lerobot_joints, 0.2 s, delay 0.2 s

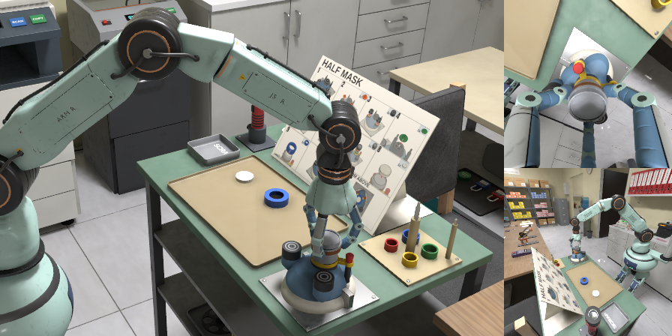R joints 32 35 77 5 60 54, 486 -308 120, 0 0 -100, 3 -100 0, 51, tips 0 -34 146, 29 16 146, -29 18 146. Torso joints 243. Base. Camera -190 -1086 896, 46 72 -52, 85 -52 3
{"j1.pos": 31.8, "j2.pos": 35.4, "j3.pos": 76.6, "j4.pos": 5.5, "j5.pos": 60.0, "j6.pos": 54.1, "grip.pos": 36, "thumb_x.pos": 0.0, "thumb_y.pos": -33.9, "thumb_z.pos": 146.0, "index_x.pos": 28.7, "index_y.pos": 16.3, "index_z.pos": 145.8, "middle_x.pos": -28.5, "middle_y.pos": 18.0, "middle_z.pos": 146.0, "t1.pos": 242.9, "forward.pos": 0.0, "left.pos": 0.0, "turn_left.pos": 0.0}

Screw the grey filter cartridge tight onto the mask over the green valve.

{"j1.pos": 31.8, "j2.pos": 35.7, "j3.pos": 76.1, "j4.pos": 5.5, "j5.pos": 60.6, "j6.pos": 101.1, "grip.pos": 26, "thumb_x.pos": 0.0, "thumb_y.pos": -1.9, "thumb_z.pos": 132.0, "index_x.pos": -8.5, "index_y.pos": -4.9, "index_z.pos": 122.3, "middle_x.pos": 9.7, "middle_y.pos": -5.4, "middle_z.pos": 121.5, "t1.pos": 243.0, "forward.pos": 0.0, "left.pos": 0.0, "turn_left.pos": 0.0}
